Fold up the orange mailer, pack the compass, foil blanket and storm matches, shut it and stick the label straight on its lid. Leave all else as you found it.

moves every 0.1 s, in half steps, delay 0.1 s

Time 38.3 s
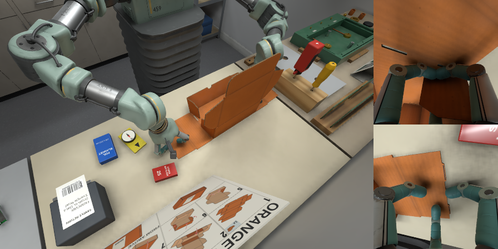C556 R488641327520597515403518513036t500474632i523515631m478513632e414564343 L561642367488597478599513499001t500508628i506498628m490493630e592591446

R508492508503500497500i500497502
R508482506505500495500i499496502
R508472506508498492500i497495501
R510462506509496488500i496494500
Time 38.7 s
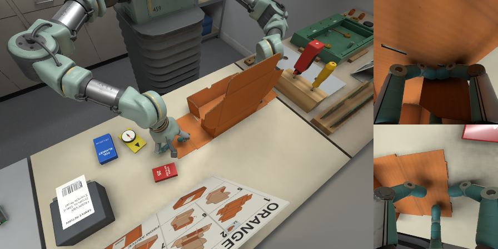C556 R488640328521596517403519513039t500474632i526517635m478513632e413564343 L561642367487597478599513499001t500508628i506498628m490493630e592591446

R512454507511494487500i494493498
R515450511513490485500i493492497
R522450515513494487500i492490496
R531450519514502489500i491489495
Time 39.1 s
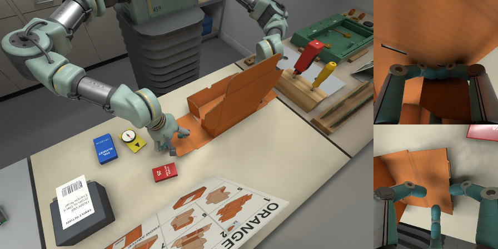C556 R489633329527593523404525512040t500474632i527518636m478513632e411562343 L561642367488597478599512499001t500508628i506498628m490493630e592591446

R542454523515520494500t500501499i499496499m502498499e512484497
R553460527515538501500t500503499i498497500m504497498
R560472527515550505500t500502499
R562486527514554507500t500499500i499498501m499500500
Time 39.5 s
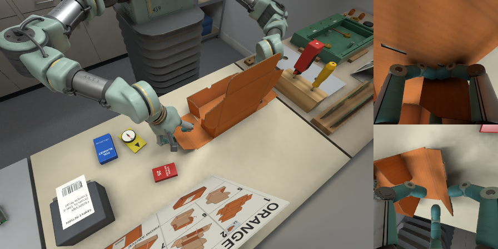C556 R493626331532591525406527523036t500475632i525516633m480512631e411560343 L561642367488597478599512499001t500508628i506498628m490493630e592591446

R553510525512542506500t500495501i501499501m494504502
R533538519t500494501i503500501m493504502
R513562513504508501500i506501503
R496578507502496500500i510503507
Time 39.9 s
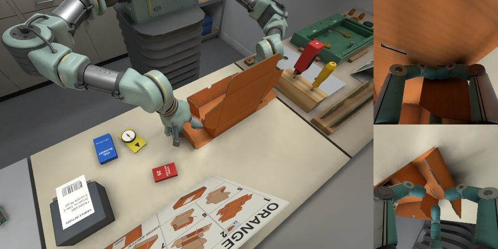C556 R502625334535591522414522546035t500472632i518512627m477513632e415560342 L561642367487597478599513499001t500508628i506498628m490493630e591591446

R491570506t500498500i509504505m498501500
R494548508502500500500i506503502
R501526514502504500500t500498500i504502501m498501500
R507506521
